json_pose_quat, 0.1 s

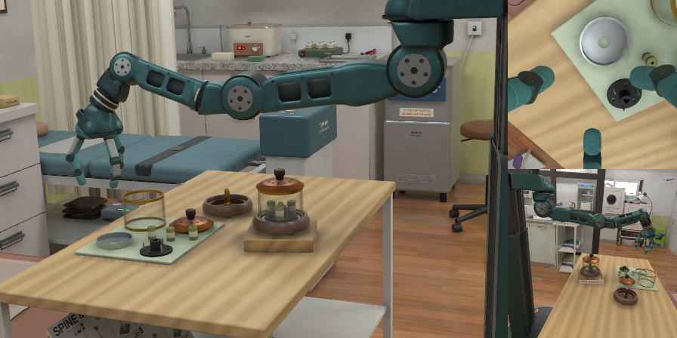R 742 -37 970, 0 0 -100, -96 -29 0, 75, tips 0 -46 153, 39 23 153, -39 23 153. Base. Camera 86 1529 1385, 20 -95 -24, -98 -19 -4
{"arm": {"position": [0.742, -0.037, 0.970], "rotation": [0.000, -0.802, 0.598, 0.000], "gripper": 0.075, "thumb": [0.000, -0.046, 0.153], "index": [0.039, 0.023, 0.153], "middle": [-0.039, 0.023, 0.153]}, "base": [0.000, 0.000, 0.000]}

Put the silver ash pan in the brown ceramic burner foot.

{"arm": {"position": [0.742, -0.037, 0.950], "gripper": 0.074, "thumb": [0.000, -0.046, 0.152]}}
